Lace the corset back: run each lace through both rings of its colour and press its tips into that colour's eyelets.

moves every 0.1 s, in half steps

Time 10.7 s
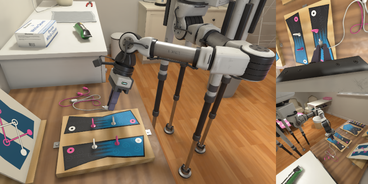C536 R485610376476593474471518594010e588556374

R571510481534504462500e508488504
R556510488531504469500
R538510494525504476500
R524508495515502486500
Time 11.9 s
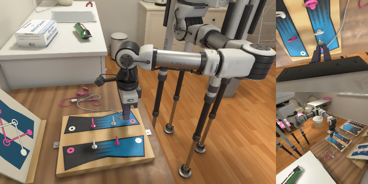C536 R496616373500600500477500597010e586556373

R468520494
R470510493
R476504495
R485502496
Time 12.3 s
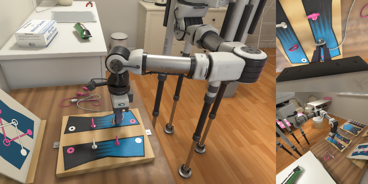C536 R490619371500600500477500597010e580558372

hold
hold
R500500500
hold
R500500500500500500531
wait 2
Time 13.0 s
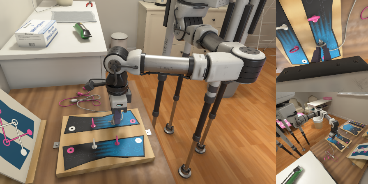C536 R490619371500600500477500597010e579558371

hold
hold
hold
hold
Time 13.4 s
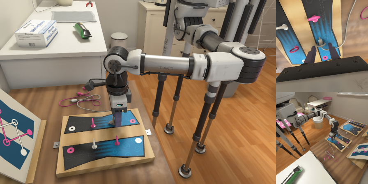C536 R490619371500600500477500597041e579558371

hold
R499500498
R493502498
R485502496
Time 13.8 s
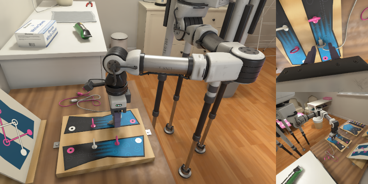C536 R489619371500600500477500597041e579558371

R476504495
R472506493
R475506494
R485506496
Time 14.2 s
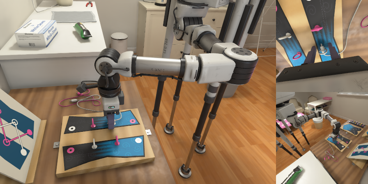C536 R483621370500600500477500597041e574558370

hold
hold
R500500500
hold
R500500500500500500460
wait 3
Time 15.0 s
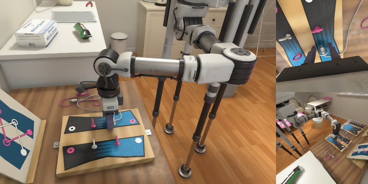C536 R483621370500600500477500597041e573558370

hold
hold
hold
hold
R499500498
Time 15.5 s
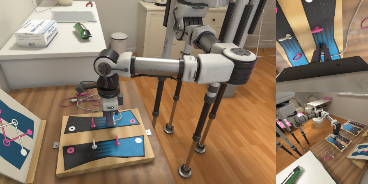C536 R483621370500600500477500597010e573558370

R492498496
R484494492
R480492477
R480490457
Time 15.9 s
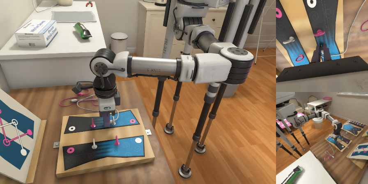C536 R480620367500600500477500597010e570558370

R490490434
R501494419
R508500418
R508504428
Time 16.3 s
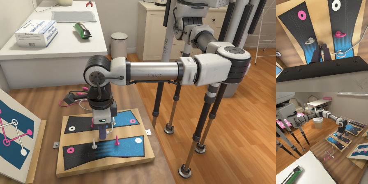C536 R480619352500600500477500597010e568557369

R501506452
R493506475
R490506493
R491506502
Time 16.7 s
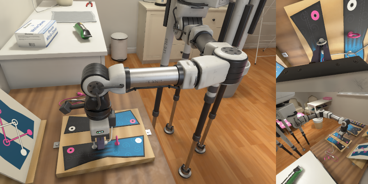C536 R479620345500600500477500597010e566558369

hold
hold
hold
R500500500500500500514
hold
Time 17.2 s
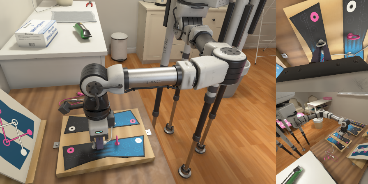C536 R479621345500600500477500597010e565558369

hold
hold
hold
hold
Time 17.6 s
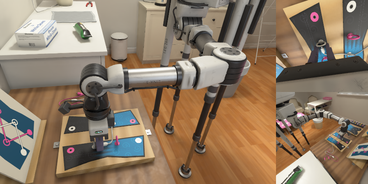C536 R479621345500600500477500597024e565558369

hold
hold
hold
hold
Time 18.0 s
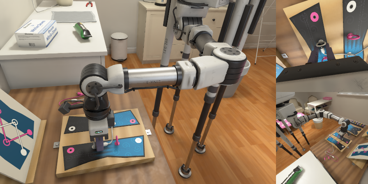C536 R479621345500600500477500597024e565558369

hold
hold
hold
hold
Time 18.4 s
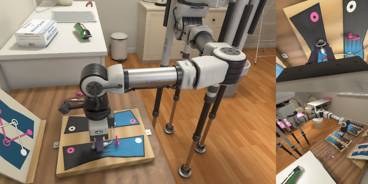C536 R479621345500600500477500597024e565558369

R507498502500498500500
R514496505
R521498504500498500500
R525502503500498500500
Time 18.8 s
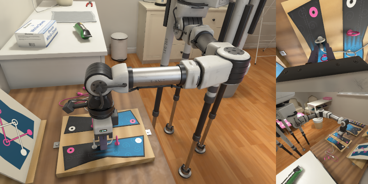C536 R482620346500600500476500597024e568558369

R522504503500498500500
R515506504500498500500
hold
hold
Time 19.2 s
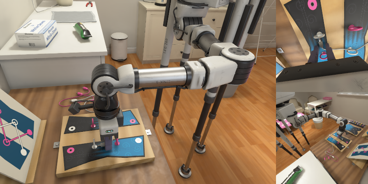C536 R485621347500600500475500597024e572558370

hold
R500500500500500500476
hold
hold
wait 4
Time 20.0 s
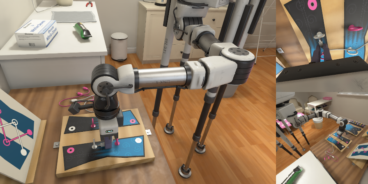C536 R485621347500600500475500597011e572558370

hold
R500498500
R497494500500502500500
R490490497500504500500
R482492496
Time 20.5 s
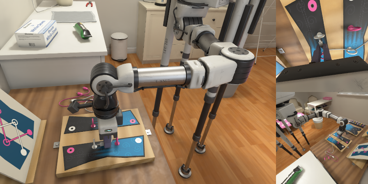C536 R484620346500600500476500597010e571558370

R476494495500502500500
R475498497
R478500497
R485502496
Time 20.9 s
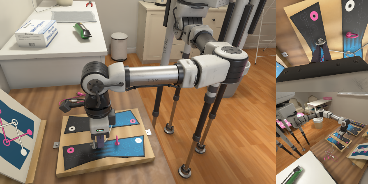C536 R479620345500600500477500597010e566557369

R490500497
hold
R500500500
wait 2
R500500500500500500531
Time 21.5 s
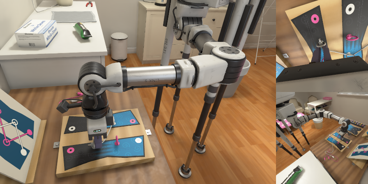C536 R478620345500600500477500597010e564557369

hold
hold
hold
hold
hold
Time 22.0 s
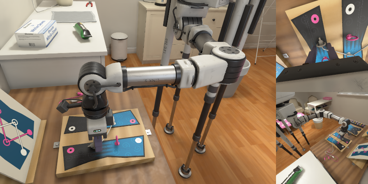C536 R478620345500600500477500597041e564557369

hold
hold
R496500498
R490502497
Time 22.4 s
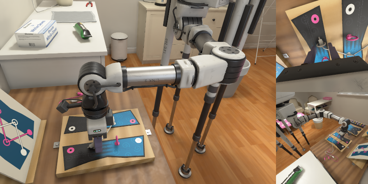C536 R478620345500600500477500597041e564557369

R482504496
R474506495
R474506495
R481506495
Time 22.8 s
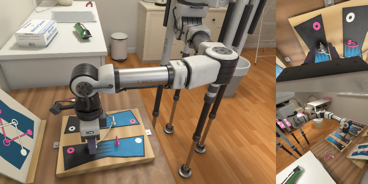C536 R473621344500600500477500597041e559558369

R489504496
hold
R498500501
hold
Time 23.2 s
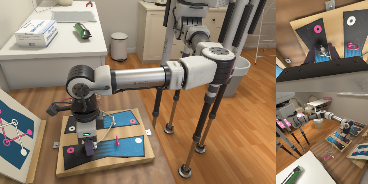C536 R472621343500600500477500597041e558558369

hold
hold
R500500500500500500460
hold
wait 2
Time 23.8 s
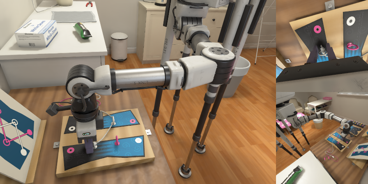C536 R472621344500600500477500597021e558558369

hold
hold
hold
R493498498
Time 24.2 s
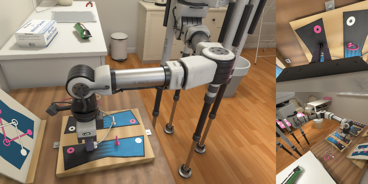C536 R472621344500600500477500597010e558558369

R485496496501502502500
R474492502501506504500
R469490509500512510500
R468488517499522516500
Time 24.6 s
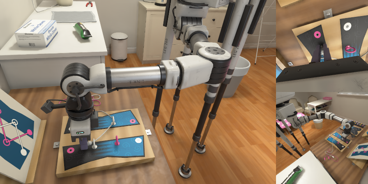C536 R467620344497600500481499598010e555558369

R468488524501530522500
R468492527503534523500
R465496529501534524500
R461500532501534524500
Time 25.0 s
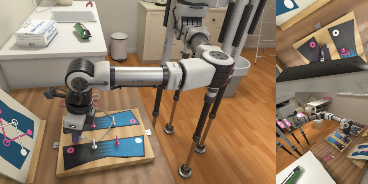C536 R459618349481598503505498600010e558562369

R459502531501534524500
R465506527501530522500
R473510521502526519500
R483512510501516512500
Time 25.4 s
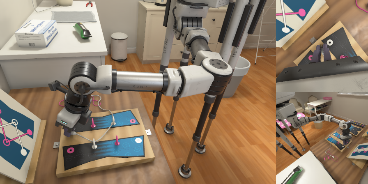C536 R452619355467594510528499596010e559568369

R491510504500508507500
R497506502
hold
hold
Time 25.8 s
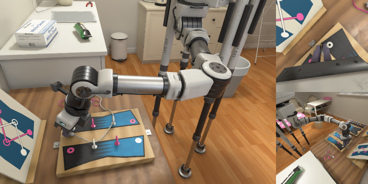C536 R451621356464593512531500595010e559570370

hold
R500500500500502500515
hold
R500500500500500500500
hold
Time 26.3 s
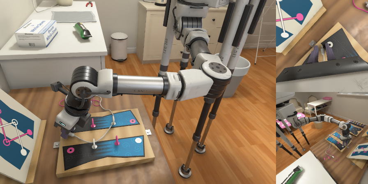C536 R451621356464593512532500595025e559570370

hold
hold
hold
hold
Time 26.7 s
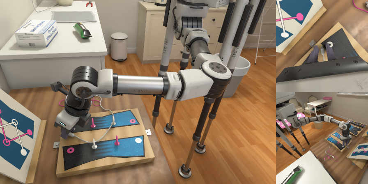C536 R451621356464593512532500595025e559570370

hold
hold
hold
R502500499502500506500
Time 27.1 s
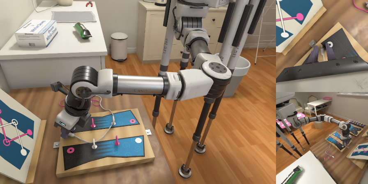C536 R451621356464593512532500595025e559570370

R505498496505500514500
R509498496507502520500e537538509
R510496497509502526500e542548513
R509498496510502530500e546556518
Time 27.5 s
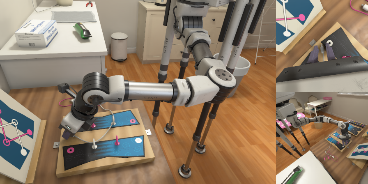C536 R452620355452586517533500594025e566577371

R511500494510502530500
R509500496508502524500
R508500497506502515500
R503500498504500509500
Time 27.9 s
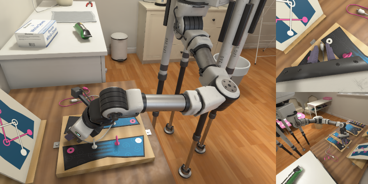C536 R454620354438575522534500594025e573587375

hold
hold
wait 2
R500500500500500500475
hold
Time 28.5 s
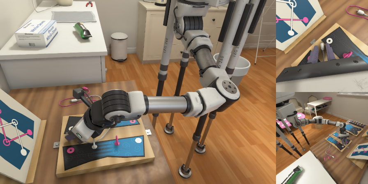C536 R454620354437574523534500594025e574588375

hold
hold
hold
hold
R500500500499502498500
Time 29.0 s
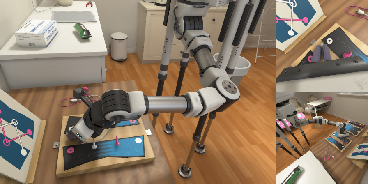C536 R454620354437574523534500594011e574588375

R500494503496504495500
R500488503491506492500
R501480504482510483500
R502476506473514475500
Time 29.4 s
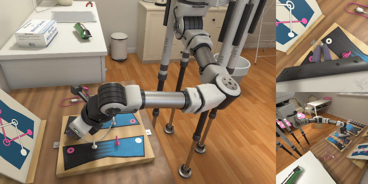C536 R454618355443580520538504592011e572582373

R502476509467520467500
R500480510462522463500
R498482511460524460500
R498486514460524460500
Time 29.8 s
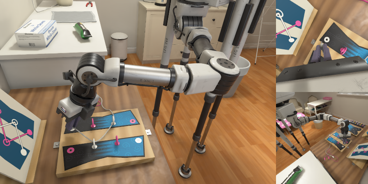C536 R455613357468595504555515582011e562564369

R496488515460524460500
R496492515460524460500
R495494514460524460500
R495496514460524460500
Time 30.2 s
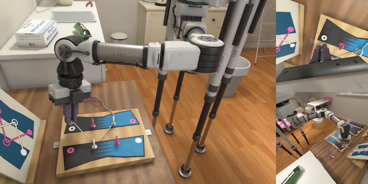C536 R454611359495597478574518565011e546550370

R495498514460524460500
R496500511458524461500
R496504508458524461500
R496506508462522463500e428488527
